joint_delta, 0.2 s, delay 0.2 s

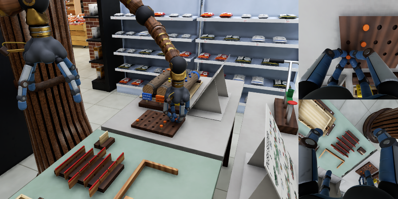R joints 92 60 -102 125 59 -97 -55, 474 -423 339, 0 0 -100, 0 100 0, 195, tips 0 -110 179, 109 0 179, 0 109 179, -109 0 179. L joints 19 48 -90 52 55 -65 88, 708 91 42, 0 0 -100, -68 -73 0, 19, tips 0 20 178, 19 0 178, 0 -18 178, -20 0 177. Torso joints 642. Base. Camera 1100 -882 621, -45 79 -41, 87 48 -2

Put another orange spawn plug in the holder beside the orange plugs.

L501499500500498502501489t500494501i494500501m500507502r505500501 B500500500
